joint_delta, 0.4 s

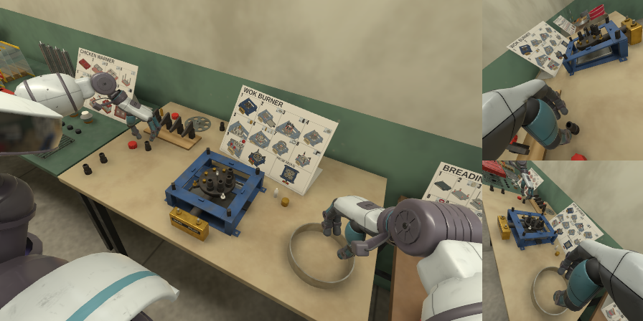R joints 90 104 -54 129 106 -54 -11, 504 -430 240, 0 0 -100, 81 58 0, 36, tips 21 30 153, 33 87 155, 9 86 154. L joints 84 68 -55 97 100 -62 -40, 717 381 74, 1 0 -100, -51 86 0, 33, tips 21 -31 153, 34 -85 155, 9 -84 155. Torso joints 390. Base. Camera 102 -351 768, 67 30 -68, 46 -88 6

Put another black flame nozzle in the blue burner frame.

R500500500500500500500501t500500500i500500500m500500500 L487497484496499523485484t500493500i500509500m500511500 B500500500
